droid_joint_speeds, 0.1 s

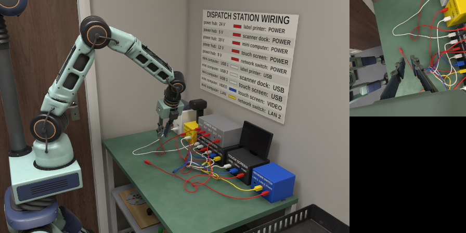R joints 27 25 20 106 19 56 -111, 486 26 177, -1 41 -91, 100 1 0, 21. Torso joints 341. Base. Camera -78 -1112 730, 45 82 -35, 88 -48 1

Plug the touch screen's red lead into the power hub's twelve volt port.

[-0.22, 0.14, 0.19, 0.25, -0.17, -0.22, -0.30, 0.85, -0.001, 0.000, 0.000, 0.00]
